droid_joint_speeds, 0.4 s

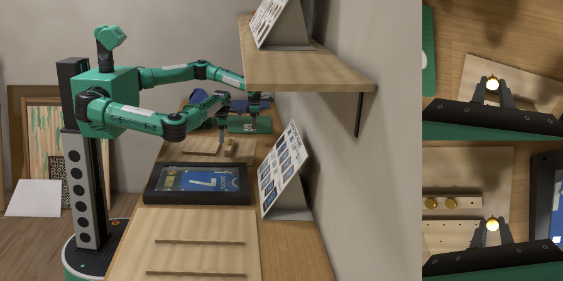R joints 82 10 -81 83 80 -96 61, 604 48 113, 1 0 -100, 20 -98 0, 24. L joints 96 34 -104 68 98 -82 42, 738 273 113, 0 0 -100, 15 -99 0, 24. Torso joints 598. Base. Camera 926 -1792 831, -19 91 -36, 98 20 -1

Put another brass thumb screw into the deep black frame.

[-0.03, 0.58, -0.02, 0.70, 0.08, 0.00, -0.59, 1.00, -0.03, -0.24, 0.04, -0.01, -0.01, 0.00, 0.26, 1.00, 0.004, 0.000, 0.000, 0.000]
